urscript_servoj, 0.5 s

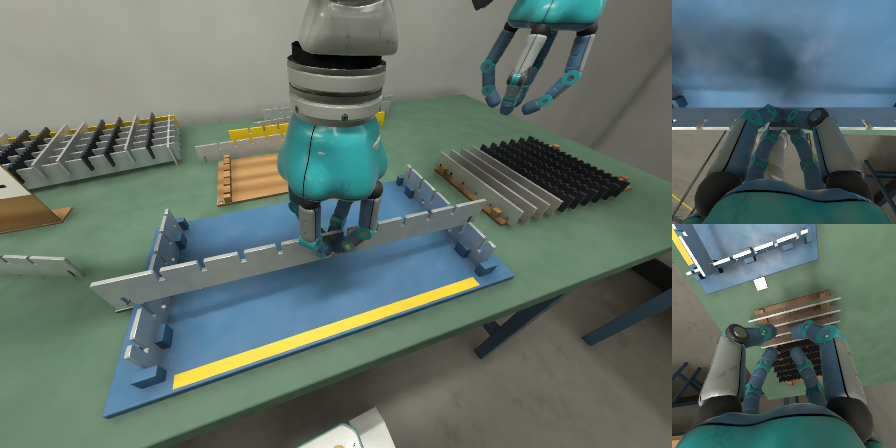R joints 48 82 -48 119 -92 88 -68, 379 -377 165, 0 -1 -100, 43 -90 1, 26, tips 0 -20 123, 20 0 123, 0 20 123, -20 0 123. L joints 90 3 -89 88 -93 77 53, 309 -89 84, 0 5 -100, 65 -76 -4, 3, tips 0 8 122, 8 0 123, 0 -8 123, -8 0 122. Torso joints 530. Base. Head -22 44. Camera 152 -31 268, 66 -27 -69, -38 -92 0
servoj([0.8424, 1.4358, -0.8390, 2.0799, -1.6037, 1.5352, -1.1901]) # right
rq_move(202) # right
set_thumb([0.000, -0.020, 0.123]) # right
set_index([0.020, 0.000, 0.123]) # right
set_middle([0.000, 0.020, 0.123]) # right
set_ring([-0.020, 0.000, 0.123]) # right
servoj([1.5771, 0.0580, -1.5500, 1.5286, -1.6230, 1.3450, 0.9203]) # left
rq_move(250) # left
set_thumb([0.000, 0.008, 0.122]) # left
set_index([0.008, 0.000, 0.123]) # left
set_middle([0.000, -0.008, 0.123]) # left
set_ring([-0.008, 0.000, 0.122]) # left
set_torso([0.530])
set_base([0.000, 0.000, 0.0000])
set_head([-0.3906, 0.7675])

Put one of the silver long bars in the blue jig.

set_thumb([0.000, -0.020, 0.122]) # right
servoj([1.5644, 0.0461, -1.5645, 1.5072, -1.6328, 1.3368, 0.9104]) # left
rq_move(255) # left
set_thumb([0.000, -0.008, 0.111]) # left
set_index([-0.017, 0.000, 0.103]) # left
set_middle([0.000, 0.017, 0.103]) # left
set_ring([0.017, 0.000, 0.103]) # left
set_base([0.000, 0.000, 0.0001])
